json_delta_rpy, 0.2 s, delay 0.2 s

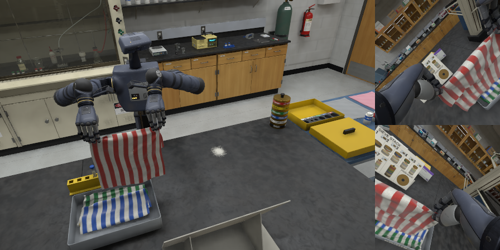R 730 -154 366, 20 3 -98, 97 13 20, 0, tips 14 36 125, 22 51 126, 4 51 126, -13 48 122, -28 49 109. L 693 73 364, 19 -2 -98, -97 11 -19, 0, tips 13 -38 125, 17 -51 126, 3 -53 125, -13 -47 121, -28 -49 110. Base. Camera 1571 98 899, -84 12 -52, 17 98 -5

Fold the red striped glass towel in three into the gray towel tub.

{"right": {"position": {"x": 4.8, "y": -32.2, "z": -1.1}, "rotation": {"roll": -0.4, "pitch": 0.1, "yaw": -1.2}}, "left": {"position": {"x": 7.0, "y": -31.4, "z": -0.5}, "rotation": {"roll": 0.0, "pitch": -0.2, "yaw": -1.2}}}
